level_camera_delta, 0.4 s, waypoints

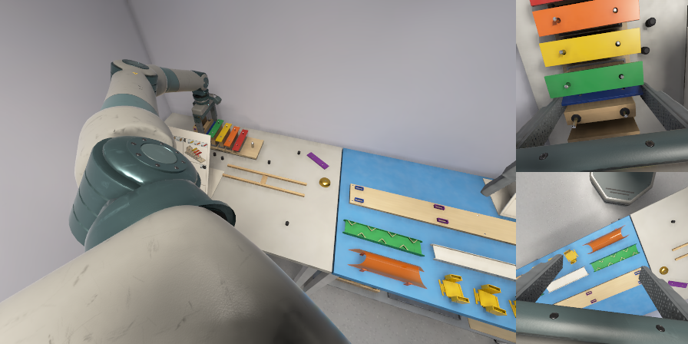R 423 280 127, 0 100 0, -63 0 78, 128. L -245 694 795, 0 100 0, -30 0 -95, 124. Base. Head 51 52. Camera 1548, 0 80 61, 100 0 0

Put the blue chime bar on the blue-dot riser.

R500500500 L500423499500500500494 B500500500
